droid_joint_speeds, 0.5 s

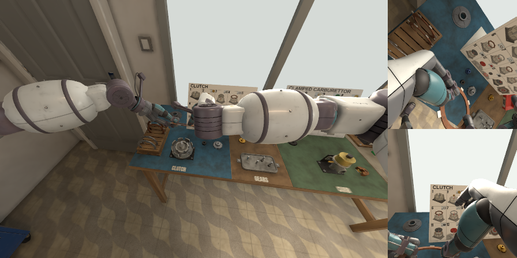R joints 105 33 -95 130 19 -92 128, 652 52 275, 45 36 -82, 87 -38 31, 69, tips 16 0 153, 22 124 154, 9 54 93. L joints 95 68 -82 121 88 -53 124, 628 146 235, 1 -91 -41, -44 -37 82, 0, tips 17 -58 151, 30 -59 153, 5 -61 154. Torso joints 498. Base. Head 6 46. Camera 185 9 646, 69 8 -72, 11 -99 0

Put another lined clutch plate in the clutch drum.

[0.03, -0.05, 0.04, -0.11, 0.06, 0.05, -0.05, 0.42, 0.015, -0.003, 0.004, 0.000, 0.000, 0.000, 0.000, 0.000, 0.000, 0.00, 0.00, 0.00, 0.00, 0.00, 0.00, 0.00, 1.00, 0.000, 0.000, 0.000, 0.000, 0.003, -0.001, 0.000, 0.000, 0.000, -0.001, 0.000, 0.000, 0.000, 0.00, 0.00]
